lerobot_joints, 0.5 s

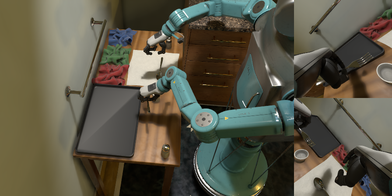R joints 43 57 -39 116 44 -73 39, 508 -289 183, 0 0 -100, 100 9 0, 14, tips 17 26 106, 17 68 108, 6 43 74. L joints 75 1 -93 77 27 -80 90, 547 -49 112, 7 0 -100, -99 -9 -7, 0, tips 18 -36 106, 19 -52 108, 7 -45 63. Torso joints 304. Base. Camera 544 662 1107, 0 -59 -81, -100 0 0
{"right_j1.pos": 43.0, "right_j2.pos": 57.1, "right_j3.pos": -39.1, "right_j4.pos": 115.6, "right_j5.pos": 43.7, "right_j6.pos": -73.0, "right_j7.pos": 39.3, "right_grip.pos": 15, "right_thumb_x.pos": 17.0, "right_thumb_y.pos": 26.4, "right_thumb_z.pos": 105.9, "right_index_x.pos": 17.4, "right_index_y.pos": 67.6, "right_index_z.pos": 108.1, "right_middle_x.pos": 6.4, "right_middle_y.pos": 43.3, "right_middle_z.pos": 73.8, "left_j1.pos": 75.0, "left_j2.pos": 1.1, "left_j3.pos": -92.6, "left_j4.pos": 77.0, "left_j5.pos": 27.3, "left_j6.pos": -79.5, "left_j7.pos": 89.6, "left_grip.pos": 0, "left_thumb_x.pos": 17.9, "left_thumb_y.pos": -36.1, "left_thumb_z.pos": 106.4, "left_index_x.pos": 19.1, "left_index_y.pos": -52.5, "left_index_z.pos": 108.0, "left_middle_x.pos": 6.6, "left_middle_y.pos": -44.5, "left_middle_z.pos": 62.7, "t1.pos": 304.0, "forward.pos": 0.0, "left.pos": 0.0, "turn_left.pos": 0.0}

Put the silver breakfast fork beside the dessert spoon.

{"right_j1.pos": 43.0, "right_j2.pos": 57.0, "right_j3.pos": -39.1, "right_j4.pos": 115.7, "right_j5.pos": 43.6, "right_j6.pos": -73.2, "right_j7.pos": 39.4, "right_grip.pos": 15, "right_thumb_x.pos": 16.9, "right_thumb_y.pos": 26.4, "right_thumb_z.pos": 105.9, "right_index_x.pos": 17.3, "right_index_y.pos": 67.6, "right_index_z.pos": 108.0, "right_middle_x.pos": 6.4, "right_middle_y.pos": 43.1, "right_middle_z.pos": 73.3, "left_j1.pos": 75.0, "left_j2.pos": 1.3, "left_j3.pos": -92.5, "left_j4.pos": 77.3, "left_j5.pos": 27.3, "left_j6.pos": -79.6, "left_j7.pos": 89.7, "left_grip.pos": 0, "left_thumb_x.pos": 18.9, "left_thumb_y.pos": -41.0, "left_thumb_z.pos": 103.5, "left_index_x.pos": 20.1, "left_index_y.pos": -49.1, "left_index_z.pos": 105.5, "left_middle_x.pos": 6.6, "left_middle_y.pos": -44.6, "left_middle_z.pos": 62.7, "t1.pos": 304.1, "forward.pos": 29.5, "left.pos": -135.7, "turn_left.pos": -6.1}
